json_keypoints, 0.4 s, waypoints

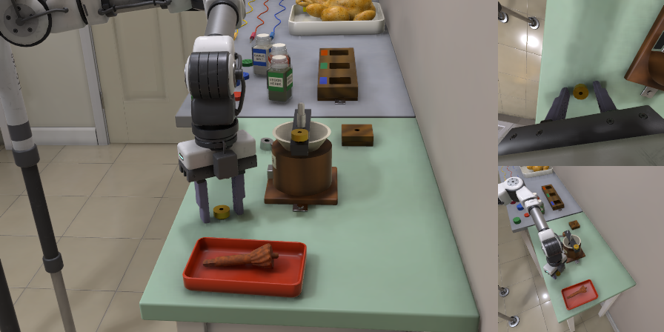R 599 -358 13, 0 0 -100, 93 36 0, 46. Camera 637 -1213 512, 1 90 -44, 100 -4 -5
{"arm": {"points": [599.6, -357.9, 133.2, 568.8, -369.6, 13.2, 630.2, -346.0, 13.2]}}

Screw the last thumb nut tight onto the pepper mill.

{"arm": {"points": [599.3, -357.9, 132.9, 587.3, -362.4, 12.9, 611.3, -353.3, 12.9]}}
